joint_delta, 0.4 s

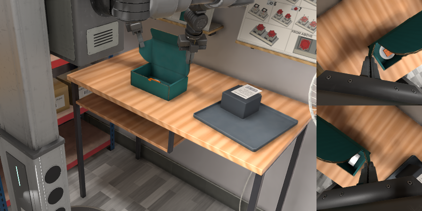R joints 89 20 -111 89 -53 -8 -71, 593 -109 966, 22 20 -96, 75 -66 3, 2. L joints 91 25 -115 93 -50 -8 -70, 587 151 967, 22 -19 -96, -72 -69 -3, 2. Torso joints 859. Base. Camera -614 -888 1584, 68 52 -51, 63 -77 5

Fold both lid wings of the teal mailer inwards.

R476435540514389389928498 L471442552521382390926499 T501 B500500500
